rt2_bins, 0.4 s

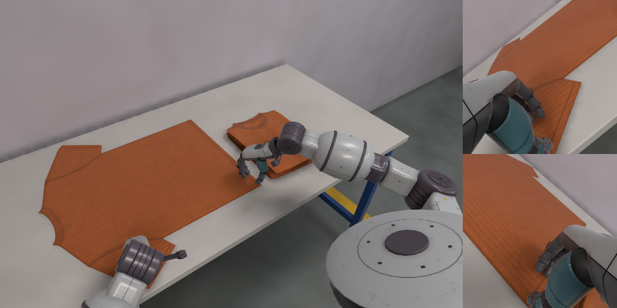R 847 -15 835, -1 1 -100, 75 66 0, 37, tips 22 29 153, 30 86 154, 6 86 154. L 545 401 838, 1 -1 -100, -97 -23 0, 37, tips 21 -29 153, 30 -86 154, 5 -86 154. Base. Camera -63 347 1792, 72 -22 -66, -26 -97 4

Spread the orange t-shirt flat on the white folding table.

0 128 128 124 128 128 128 177 128 128 128 128 128 128 128 128 128 129 128 124 128 128 128 177 128 128 128 128 128 128 128 128 128 128 128 128
